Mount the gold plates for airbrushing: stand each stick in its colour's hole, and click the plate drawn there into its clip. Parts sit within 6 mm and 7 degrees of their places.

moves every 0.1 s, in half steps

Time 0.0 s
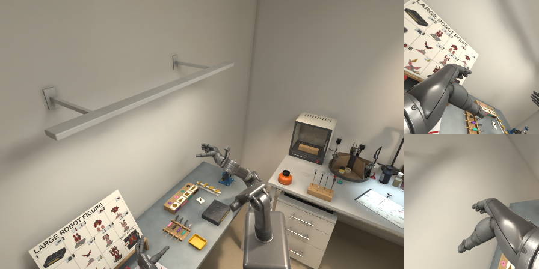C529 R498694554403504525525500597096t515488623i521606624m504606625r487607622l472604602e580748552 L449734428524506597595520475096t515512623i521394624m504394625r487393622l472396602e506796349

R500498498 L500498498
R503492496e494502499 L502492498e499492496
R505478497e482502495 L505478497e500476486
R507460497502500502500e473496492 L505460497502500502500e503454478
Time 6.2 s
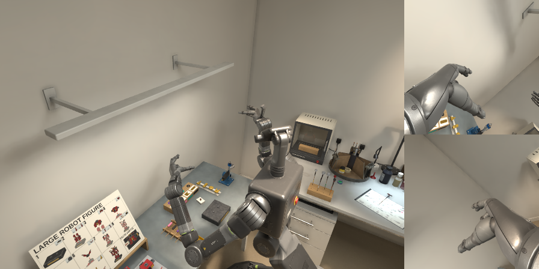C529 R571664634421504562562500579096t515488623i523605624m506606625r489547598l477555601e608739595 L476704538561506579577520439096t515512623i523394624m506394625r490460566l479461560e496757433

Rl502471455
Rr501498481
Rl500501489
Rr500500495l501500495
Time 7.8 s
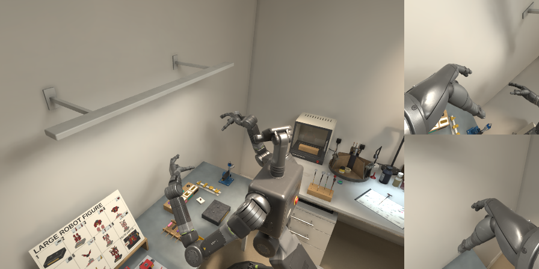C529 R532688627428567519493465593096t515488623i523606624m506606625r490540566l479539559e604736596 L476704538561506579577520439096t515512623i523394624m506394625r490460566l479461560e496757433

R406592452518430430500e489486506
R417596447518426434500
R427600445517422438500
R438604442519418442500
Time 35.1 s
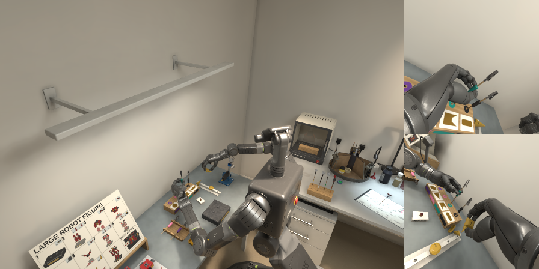C529 R510758594463593496408463492022t514529624i524566625m506566625r490541559l479541553e627720603 L467766572531507595595500469008t516464624i524440625m507441625r490458558l478460553e505763447

R501496496 L501498496
Rt501505499i499498500
hold
hold
L496500497t500494498
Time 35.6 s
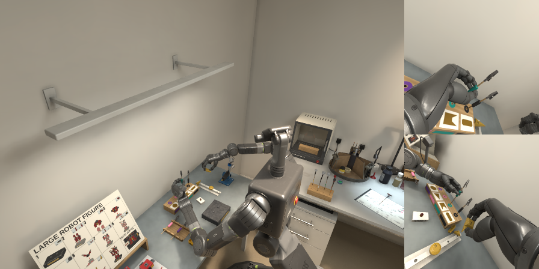C529 R510758594463593496408463492022t515529624i524566626m506566625r490541559l479541553e627720603 L467766572531507595595500469008t516464624i524440625m507441625r490458558l478460553e505763447

L492502499
L492506499
L496510497
L501512496
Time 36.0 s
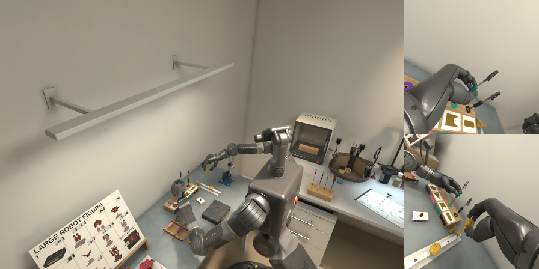C529 R510758594463593496408463492022t515529624i524566626m506566625r490541559l479541553e627720603 L466768572531507595595500469008t516464624i524441625m507441625r490458558l478460553e503761447

L501510496
L500506498
hold
Lt498494499i500502500
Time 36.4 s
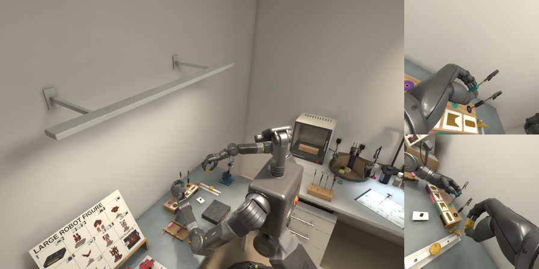C529 R510758594463593496408463492022t515529624i524566626m506566625r490541559l479541553e627719603 L466769572531506595595500469008t517464624i524440625m507441625r490458558l478460553e502761447

hold
hold
L502492498
L500484498
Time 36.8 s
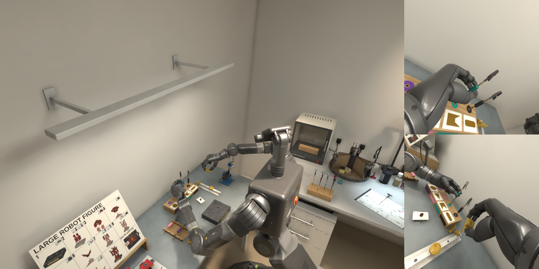C529 R510758594463593496408463492022t515529624i524566626m506566625r490541559l479541553e627720603 L466769572531507595595500469008t515464625i524440626m507441625r490458558l478460553e503761447

L500482498
hold
L501494496
hold
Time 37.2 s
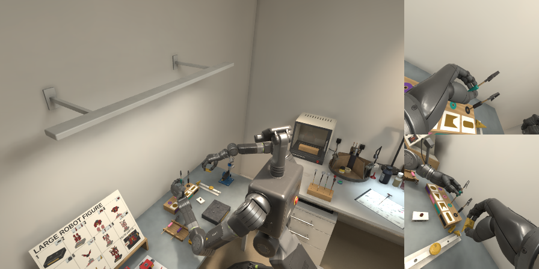C529 R510758594463593496408463492022t515529624i524566626m506566625r490541559l479541553e627720603 L465767572531507595595500469008t515464625i524440626m507441625r490458558l478460553e503762447

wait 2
L504498499
L508500501
L508506501
L504510499
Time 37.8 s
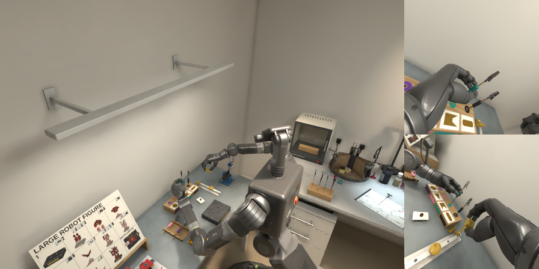C529 R510758594463593496408463492022t515529624i524566626m506566625r490541559l479541553e627720603 L466768572531507595595500469008t515464625i524440626m507441625r490458558l478460553e504762447

L500512498
L498512498
hold
L501500496
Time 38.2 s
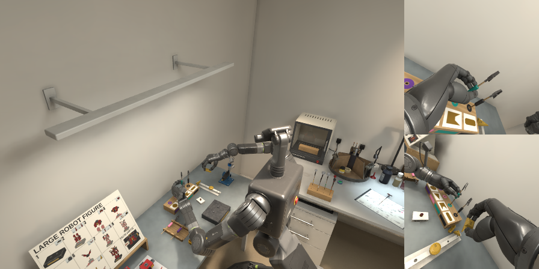C529 R510758594463593496408463492022t515529624i524566626m506566625r490541559l479541553e627720603 L466770572531507595595500469008t515464625i524440626m507441625r490458558l478460553e503761447

hold
hold
hold
R488492486501498494500 L500506498498498502500
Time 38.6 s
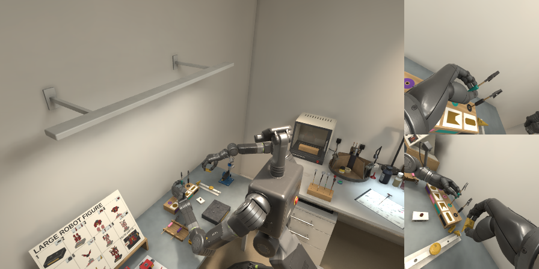C529 R510758594463593496408463492022t515529624i524566626m506566625r490541559l479541553e627720603 L466770572531507595595500469008t515464625i524440626m507441625r490458558l478460553e503762447

R473484476501496490500 L503516496495498503500
R453474461505494482500 L503524496493500505500
R440468451505492479500 L501524496493500505500
R429462443506492475500e385488501 L501520496491500505500
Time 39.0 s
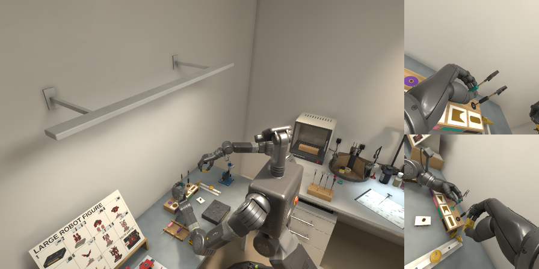C529 R502754588473596497405473488022t515529624i524566626m506566625r490541559l479541553e615721604 L467774572530511595595502470008t515464625i524440626m507441625r490458558l478460553e504762448

R426462441506490473500 L505520497493498505500t500496499
R426460441506490473500 L503510496495500503500t500499500i500501500m500501500
R427464443504492472500 Lt500501500i500499500m500499500
R426472453505494479500 Lt500501500i500498500m500498500
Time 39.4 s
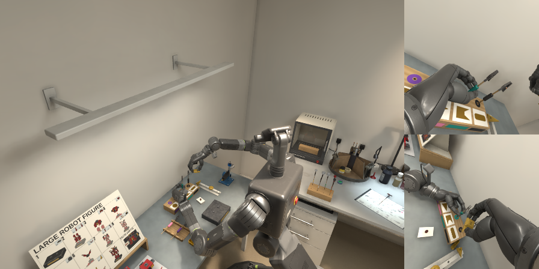C529 R488748577492600498402492481022t515529624i524566626m506566625r490541559l479541553e589716601 L467777572529515594595503470010t515465625i524440626m507440626r490458558l478460553e506763448

R428482465504494484500 Lt500502500i500497500m500498500
R432490480 Lt500502500i500497500m500497500
R435498490501498496500t502505499i500497499 Lt500506500i500495500m500495500r500501502l500500501
R440504497 Li500497500r500500503l501501503
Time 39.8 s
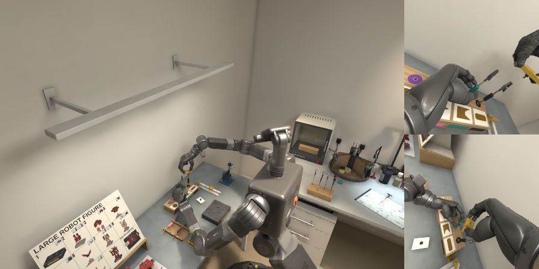C529 R474746572500600500402500478022t515529624i524566626m506566625r490541559l479541553e572712594 L467778572529515594595502470016t515468625i524436626m507437626r490458559l478460553e506763448

R445508500 Lm500498500r500500504l501502503
R464512501 Lr500500503l501502503
R482516499 Ll500500502
R494514499 Lr500500502l500500502
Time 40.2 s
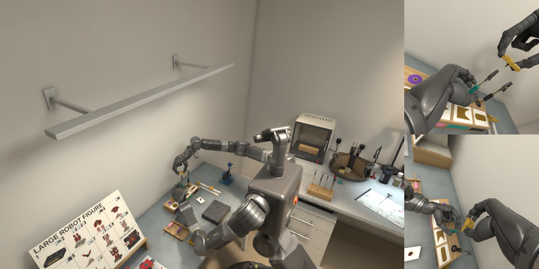C529 R466748573501600500402500478022t516529624i524566625m506566625r490541559l479541553e565713589 L467778572529515594595502470022t515471625i524434626m507435626r490459563l479462557e506763448

hold
Lr500500502l500500502
R502498498t500505499
Lr500501501
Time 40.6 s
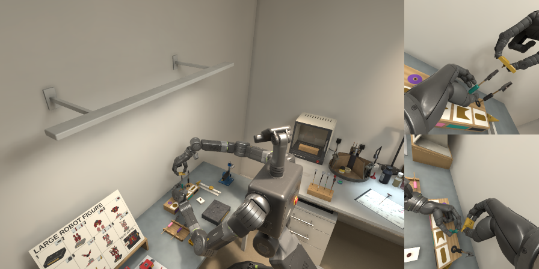C529 R466750573500600500402500478022t516529624i524566625m506566625r490541559l479541553e565713589 L467778572529515594595502470022t515471625i524434626m507435626r490459565l479461559e506763448

hold
Lr500501501
hold
hold
R502498500
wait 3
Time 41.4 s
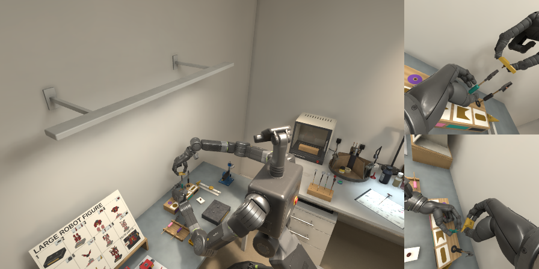C529 R466750573500600500402500478022t516529624i524566625m506566625r490541559l479541553e565713589 L467778572529515594595502470022t515471625i524434626m507435626r490460566l479461560e506763448

R501500504502500502500
R499504510
R499508508
R500508502 L502498500
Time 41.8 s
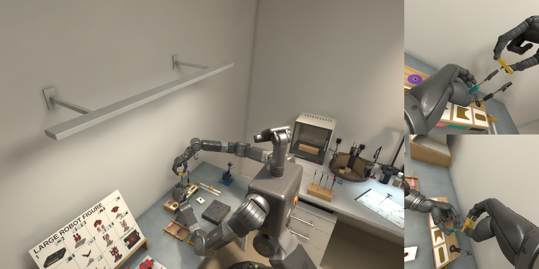C529 R465751575499600500402499478022t516529624i524566625m506566625r490541559l479541553e565714589 L467778572529515594595502470022t515471625i524434626m507435626r490460566l479461560e506763448

R502508498
R502508498
R502508498
R500506498
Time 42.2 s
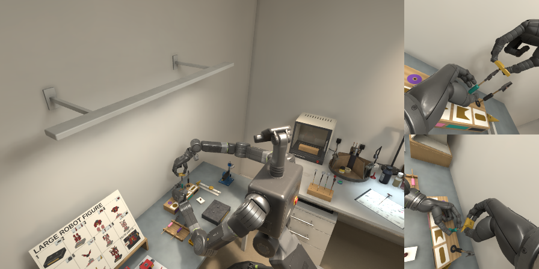C529 R465753574499600500402499478022t516529624i524566625m506566625r490541559l479541553e566715589 L467778572529515594595502470022t515471625i524434626m507435626r490460566l479461560e506763448

R500504498
Rt499505499
R502502500
hold
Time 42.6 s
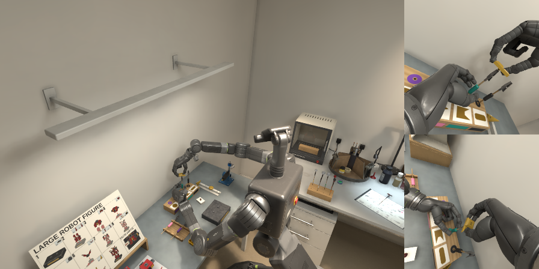C529 R465753574499600501402499478022t515529624i524566625m506566625r490541559l479541553e565715589 L467778572529515594595502470022t515471625i524434626m507435626r490460566l479461560e506763448

hold
R502500498
hold
Rt502515496i499493498m500493497l500500501
Rt503529489i498486496m499486494
R503502496t505541479i497480492m499480490r499501499l500500499 L498496488
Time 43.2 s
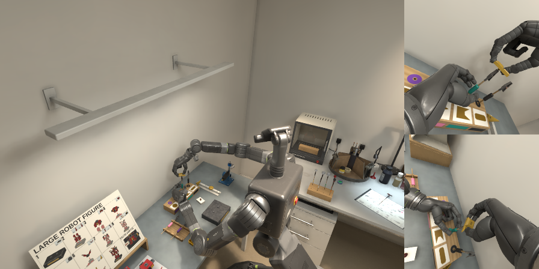C529 R465754574499600500402499478019t515531624i524565625m506565624r490541559l478541554e565715589 L467778572530515594595502470022t515471625i524434626m507435626r490460566l479461560e506763448

R503504492t505540480i497479492r499501498 L494492473
R505510491m500479490l500501498e504500503 L487488454
R507518493t506539480i497479492r500501498 L482484441500502500500
R507526497 L480484441500504500500
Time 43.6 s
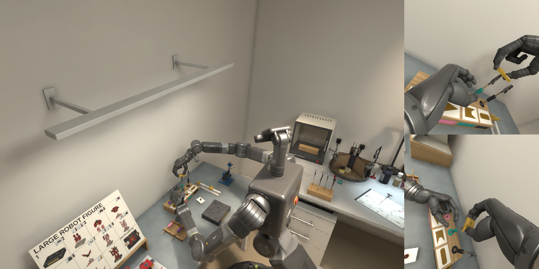C529 R466754573498600501402498478018t515532624i525565625m509565624r490543557l478542552e566715589 L464775562530516594595502469022t515471625i524434626m507435626r490460566l479461560e503763440

R506534499 L481486451500506500500
R506538501t506540479m496480491l500500499 L487490468
L492496485
R506528503
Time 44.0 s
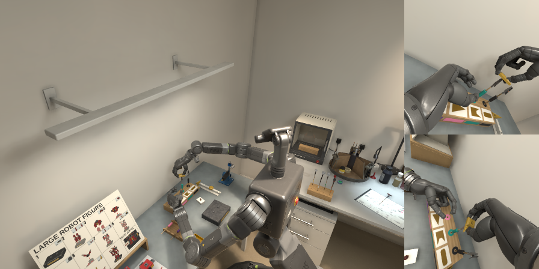C529 R466754573497600501402497478018t513532623i524565625m505566624r490543556l478542551e566716589 L462774556532515593594503467022t515471625i524434626m507435626r490460566l479461560e497758432

R504514503
R502504502
R500496500
R502490498
